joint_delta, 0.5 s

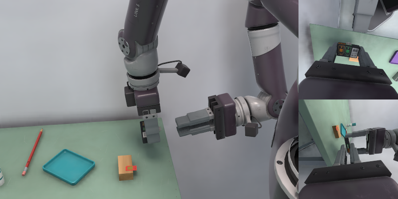R joints 18 59 72 71 -60 -90 70, 379 -89 92, 71 68 -17, 12 13 98, 16. L joints -29 61 14 78 14 31 57, 440 -54 84, -10 -9 -99, -64 77 -1, 64. Torso joints 842. Camera 87 482 572, 47 -70 -54, -83 -56 0

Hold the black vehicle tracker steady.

R481502495497519498508500 L514461524548557485466494
